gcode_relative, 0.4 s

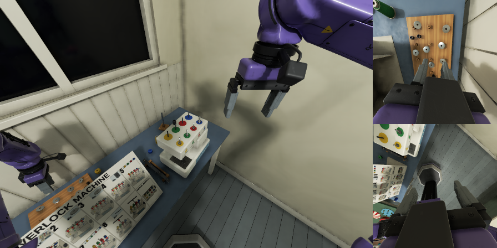R 389 -169 1267, 0 0 -100, 0 -100 0, 94. L 371 625 863, -22 8 -97, 80 59 -13, 36. Base. Camera 133 -2 1465, 73 -2 -68, -3 -100 0

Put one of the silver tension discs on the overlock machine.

T2 G91 G1 X-27.4 Y57.3 Z-54.2 A3.6 B-1.6 C16.2 S35.6
